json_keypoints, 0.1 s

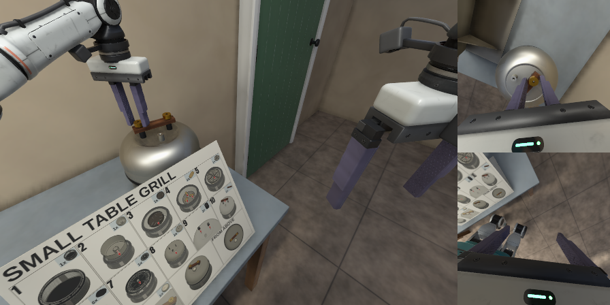R 370 -200 312, 0 0 -100, 26 -97 0, 128. L 611 317 270, 0 0 -100, 4 100 0, 34. Base. Camera 155 9 550, 77 8 -63, 10 -99 0
{"right": {"points": [369.6, -200.2, 432.4, 350.6, -128.9, 312.3, 388.6, -271.9, 312.5]}, "left": {"points": [610.9, 316.4, 389.8, 611.8, 343.6, 269.8, 609.5, 289.5, 269.7]}, "base": [0.0, 0.0, 0.000]}

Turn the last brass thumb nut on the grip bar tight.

{"right": {"points": [369.5, -200.2, 432.4, 350.5, -128.9, 312.3, 388.6, -271.9, 312.5]}, "left": {"points": [610.8, 316.4, 389.8, 609.1, 343.6, 269.8, 612.1, 289.6, 269.7]}, "base": [0.0, 0.1, 0.000]}
